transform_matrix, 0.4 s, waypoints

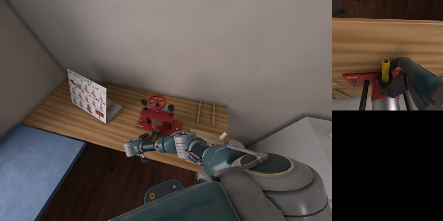R 458 -54 41, 42 -89 -20, 22 32 -92, 50, tips 15 12 125, 23 77 125, 6 77 125, -10 40 66, -22 39 60. Base. Camera 121 -24 838, 53 -19 -83, -33 -94 0
matrix: -0.881 0.221 0.419 0.458 -0.342 0.316 -0.885 -0.054 -0.328 -0.923 -0.203 0.041; gripper: 0.050; thumb: 0.015 0.012 0.125; index: 0.023 0.077 0.125; middle: 0.006 0.077 0.125; ring: -0.010 0.040 0.066; little: -0.022 0.039 0.060
base: 0.000 0.000 0.000

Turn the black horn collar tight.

matrix: -0.848 0.299 0.438 0.458 -0.292 0.427 -0.856 -0.056 -0.443 -0.854 -0.275 0.041; gripper: 0.032; thumb: 0.016 0.021 0.124; index: 0.023 0.072 0.125; middle: 0.006 0.073 0.125; ring: -0.010 0.040 0.064; little: -0.021 0.039 0.058
